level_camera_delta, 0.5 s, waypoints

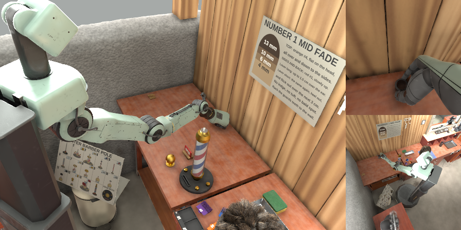R 317 1058 1217, 7 88 47, 99 0 -14, 22, tips 20 26 148, 20 81 150, 8 52 86, -13 48 76. Base. Camera 1836, 3 64 77, 100 -5 0

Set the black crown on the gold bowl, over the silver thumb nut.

R500479500500500500486t499504500i500496499m500501496r500501496 B500500500
